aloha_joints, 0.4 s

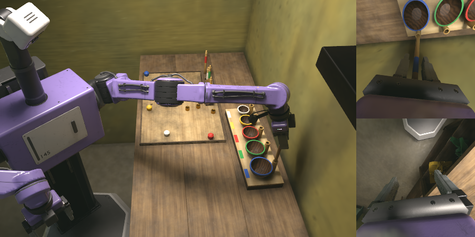R joints 158 40 38 133 -29 -76 81, 356 -160 181, 0 0 -100, 0 100 0, 94. L joints 113 10 -64 43 82 -81 7, 642 587 212, 29 17 -94, -53 85 -1, 34. Torso joints 694. Base. Camera 930 -194 1058, -52 49 -70, 68 73 0
[1.969, 0.171, -1.109, 0.753, 1.426, -1.419, 0.129, 0.36, 2.756, 0.697, 0.663, 2.314, -0.514, -1.328, 1.421, 1.00, 0.694, 0.000, 0.000, 0.000]

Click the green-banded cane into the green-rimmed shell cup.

[2.164, -0.083, -1.178, 1.222, 1.457, -1.423, -0.048, 0.36, 2.756, 0.699, 0.661, 2.318, -0.519, -1.325, 1.421, 1.00, 0.695, 0.000, 0.000, 0.000]
